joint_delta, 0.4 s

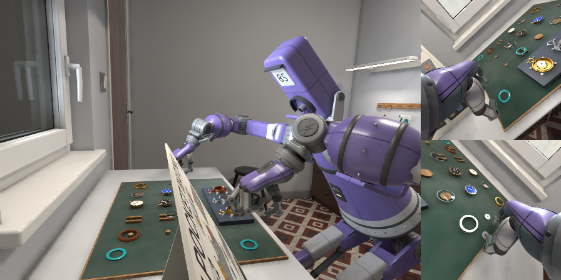R joints 141 69 -99 109 -99 55 -156, 578 -261 813, 0 1 -100, 94 34 0, 15, tips 18 26 106, 17 69 108, 6 44 74, -10 40 66. L joints 150 80 -95 137 76 -73 49, 462 238 861, 0 0 -100, -98 17 0, 28, tips 16 -17 107, 16 -77 107, 7 -43 74, -10 -40 66. Torso joints 213. Base. Camera 675 717 1114, -21 -96 -15, -98 21 3

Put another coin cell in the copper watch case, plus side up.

R489500497501489489504501t500500500i500500500m500500500r500500500 L500500500500500500500499t500500500i500500500m500500500r500500499
